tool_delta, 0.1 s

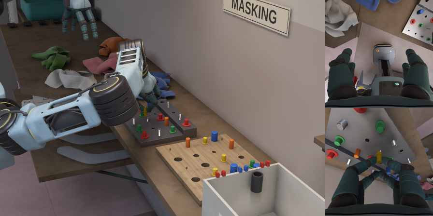R -48 581 1370, 17 90 40, -93 1 38, 6, tips 19 -10 131, 19 12 131, -19 5 130, -19 -6 130. L -279 396 1554, 0 100 0, 67 0 -74, 112, tips 19 66 131, 19 -66 131, -19 -66 131, -19 66 131. Base. Camera 667, 0 40 92, 100 0 0

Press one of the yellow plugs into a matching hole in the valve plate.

R486559517493500487494t500510496i500484493m500486493r500513493 L500500500500500500500 B500500500
